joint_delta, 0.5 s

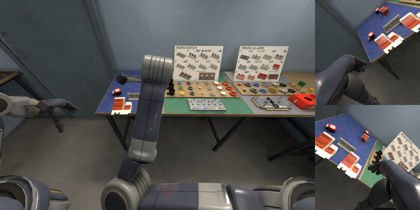R joints -75 76 48 99 -70 -97 -10, 460 18 229, 0 0 -100, 100 0 0, 96, tips 15 -12 123, 21 106 124, 4 106 125, -13 107 122, -28 104 102. L joints 86 63 -50 113 68 -98 8, 400 401 177, 0 0 -100, -100 0 0, 95, tips 15 12 123, 20 -106 124, 4 -90 125, -13 -98 123, -28 -102 104. Torso joints 499. Base. Head 0 46. Camera 113 3 560, 70 0 -72, 0 -100 0

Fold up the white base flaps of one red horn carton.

L500500500500500500500477i495500500m502547450r503559444l506563458 B500500500 E501500
